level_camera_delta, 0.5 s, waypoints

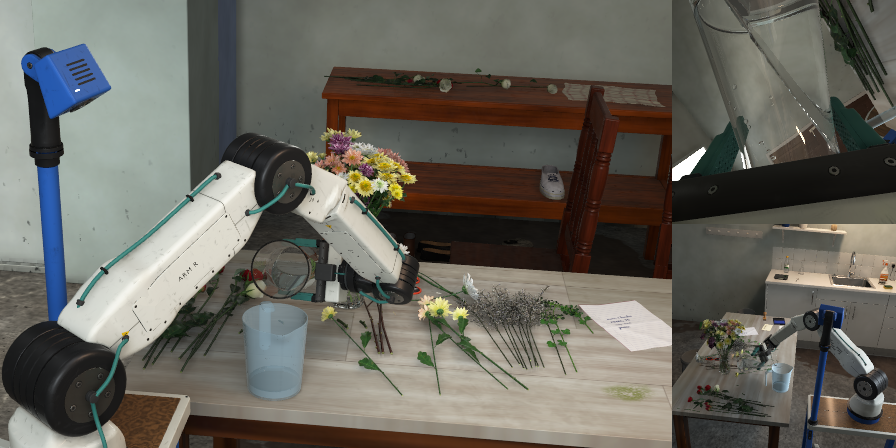R -67 824 1844, -93 10 36, -5 93 -37, 89. Camera 1000, 1 37 93, 100 -3 0

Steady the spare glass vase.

R500495499506500500490
